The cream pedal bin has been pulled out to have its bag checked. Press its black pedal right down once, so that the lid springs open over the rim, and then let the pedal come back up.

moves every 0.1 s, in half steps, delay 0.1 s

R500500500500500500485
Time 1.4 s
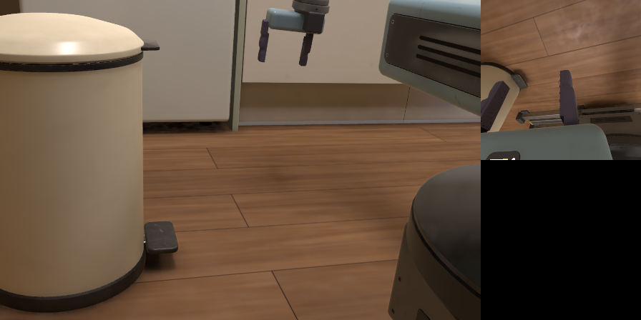C521 R534543495492600506598506518072e581432458

R491506491499506502500
R481514476497516505470
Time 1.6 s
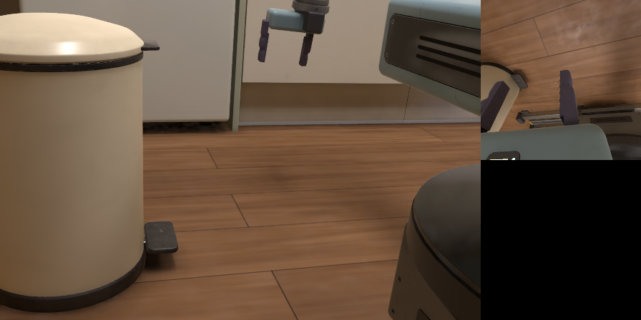C521 R534543495492600506598507517070e581432458

R470524459495524509500
R460530447493530510474
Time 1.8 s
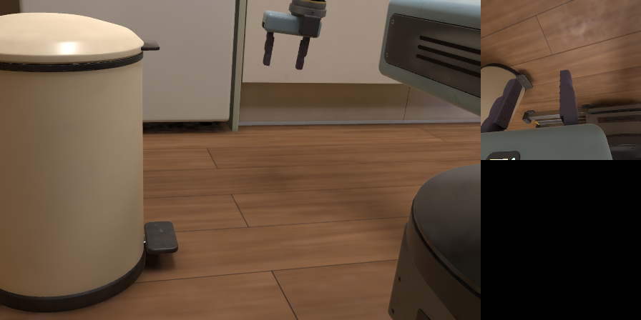C521 R531545492490599505599509510047e579432458

R453538439492532511500
R449542434493534512476
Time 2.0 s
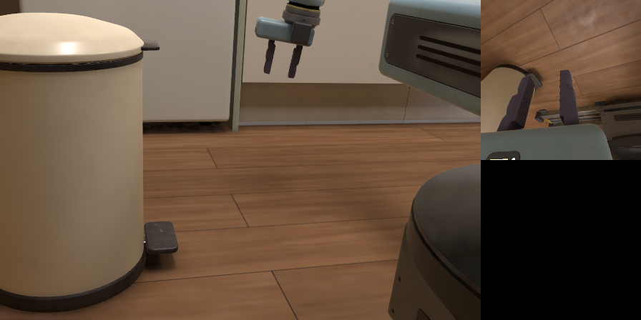C521 R526548486487599504599513498030e576433457

R448544432493534512500
R449544430493534512479
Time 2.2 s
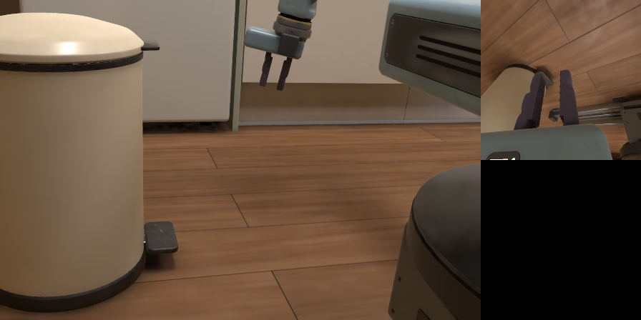C521 R521553478483598503597518485015e570434456

R449548430493534512500
R450548432493534512500
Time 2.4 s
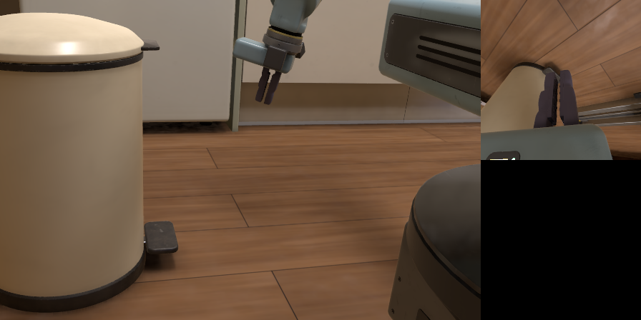C521 R515558471478598503594522472000e562436454

R450550432492534511500
R449550434492536511500
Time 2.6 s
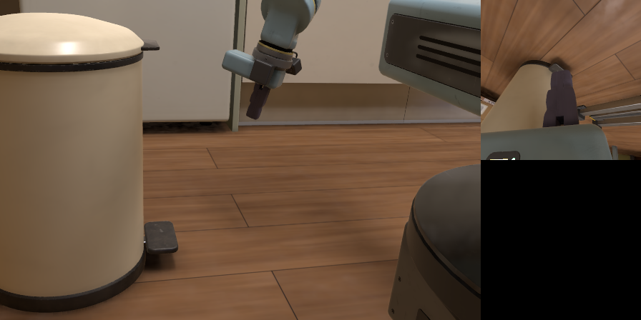C521 R509564464474597504588525460000e553438451

R449552434493536512500
R450552437493534512500
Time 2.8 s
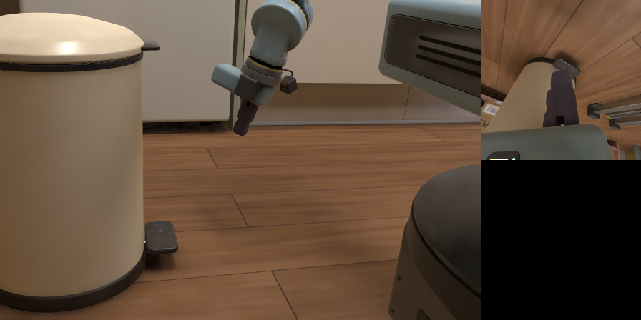C521 R504569457471595504581527448000e543442446

R450554437493534512500
R450556441493534512500
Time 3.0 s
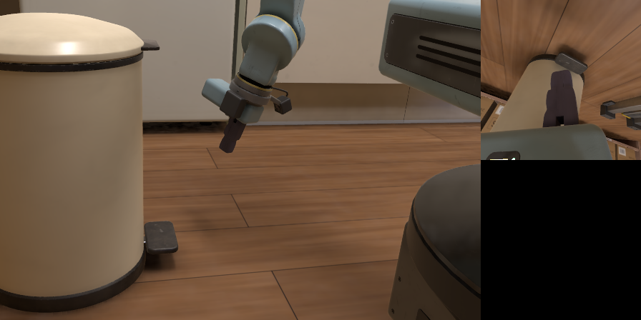C521 R498575450467594506572529437000e535446441

R453554448493532512500
R458550455494528511500
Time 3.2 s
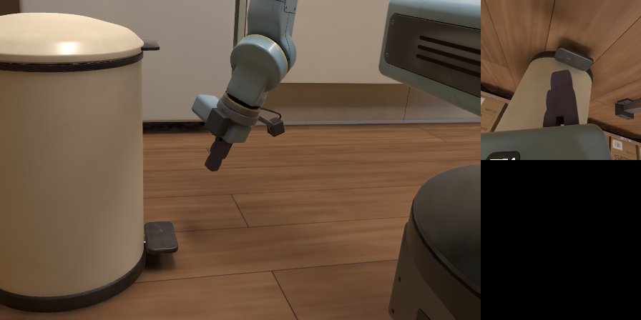C521 R493581444463593508562531428000e528452437

R465544463495524509500
R473536474497518505500
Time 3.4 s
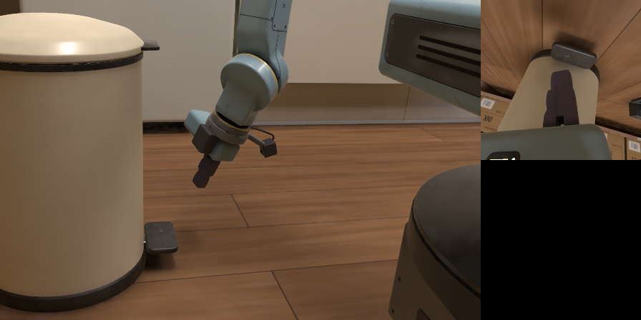C521 R488586439461591510553531421000e524458433

R482522486498512504500e493524492
R492508494
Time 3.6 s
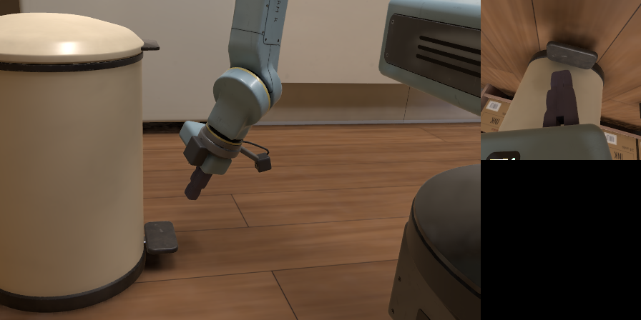C521 R485590437460591511548531418000e521463430

hold
hold
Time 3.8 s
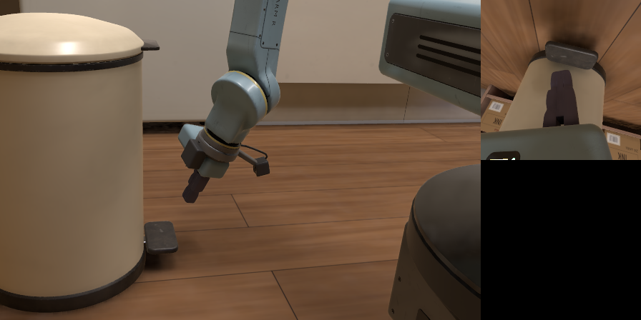C521 R485590436459591512546532417000e521464431

R496502500
R477514497
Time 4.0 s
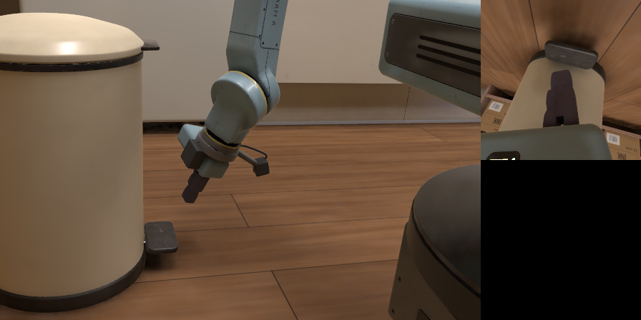C521 R485590436459591512546532417000e521464431

R459530492
R453542491
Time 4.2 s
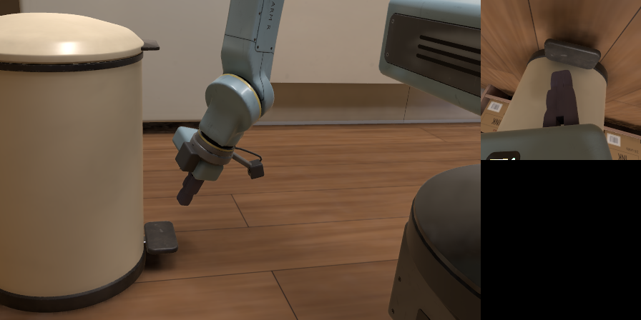C521 R482592436459591512547532417000e520466430

R459546492
R473546495
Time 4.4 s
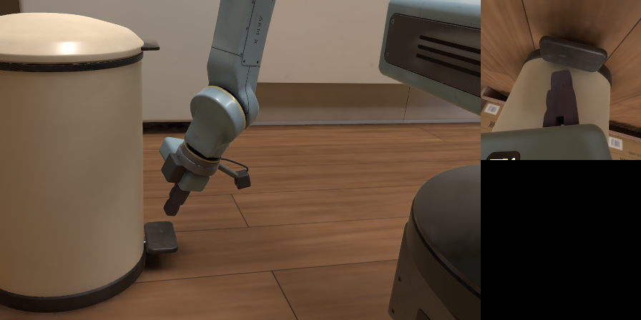C521 R477597435459591512547531417000e518471426

R486542497
R496534500
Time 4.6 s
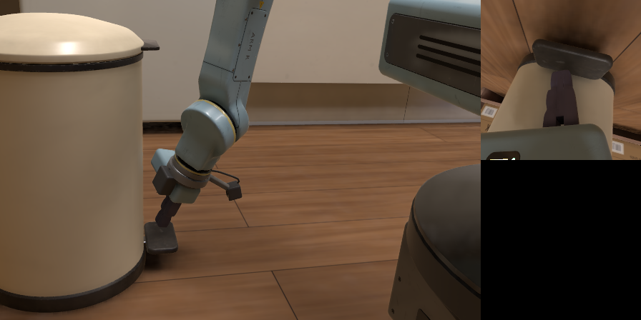C521 R474602435459591512547531417000e517477424

R500530500
R500532500
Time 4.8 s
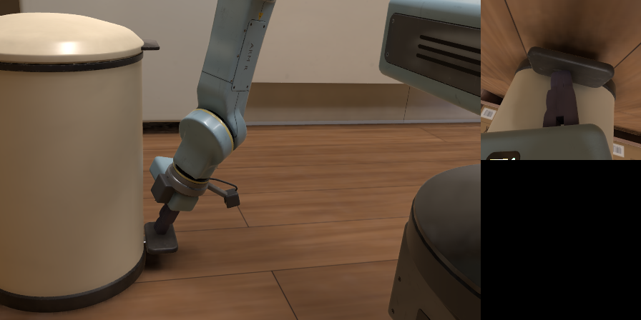C521 R474605435459591512547532417000e518480423

R500540500
R500544500
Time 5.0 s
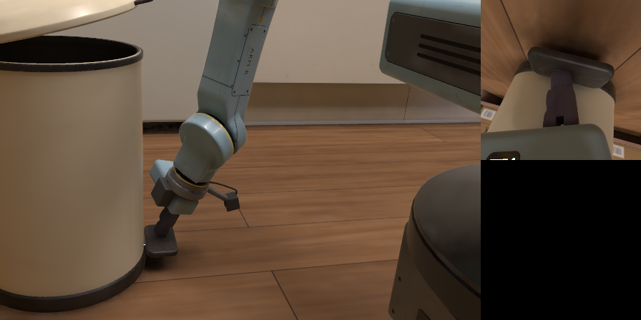C521 R474607435459591512547532417000e518482423

R500542500
R502540501
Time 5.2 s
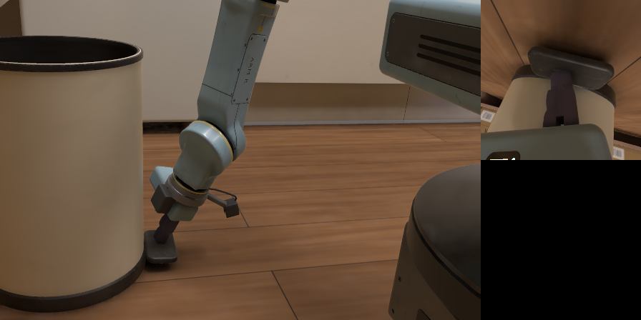C521 R474610435459591512547532417000e518485423

R502534501
R502526501
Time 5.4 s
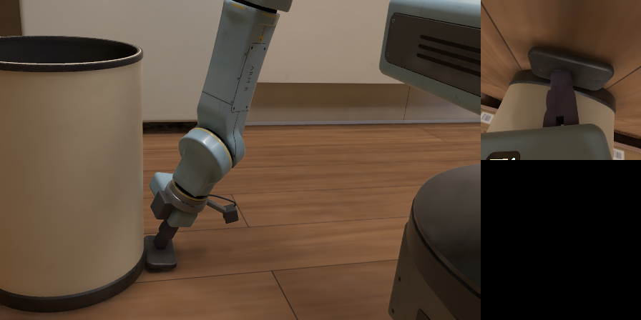C521 R474612435459590512547532417000e519488422

hold
hold
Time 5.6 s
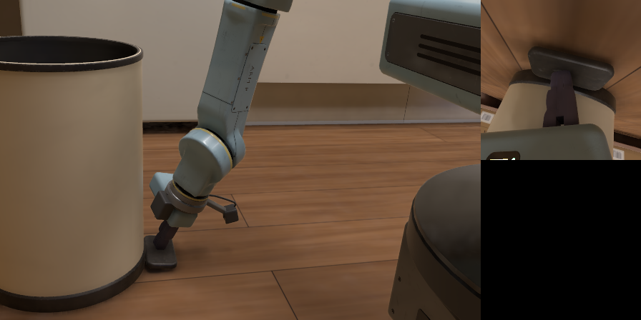C521 R474612435459590512547532417000e519488422

hold
R502510501
R502494501
